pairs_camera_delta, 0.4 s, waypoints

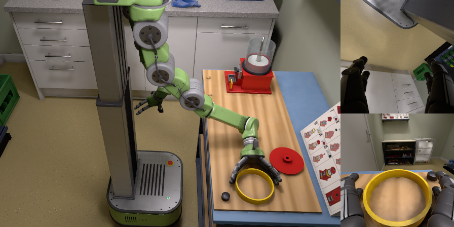R 325 261 1224, -4 83 -56, -100 -4 2, 126, tips 19 -88 138, 18 88 138, -18 88 138, -18 -88 138. L -136 -29 1926, -44 43 79, -82 17 -55, 126, tips 18 74 147, 18 -74 147, -18 -74 147, -18 74 147. Base. Camera 1939, 1 -71 -70

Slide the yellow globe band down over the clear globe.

R: position x=+0 y=+2 z=+0 rotation rx=+0.1 ry=+0.0 rz=-0.1 thumb thumb_x=+0 thumb_y=+6 thumb_z=+3 index index_x=+0 index_y=-3 index_z=+2 middle middle_x=+0 middle_y=-4 middle_z=+2 ring ring_x=+0 ring_y=+0 ring_z=+0 | L: position x=+0 y=+0 z=+0
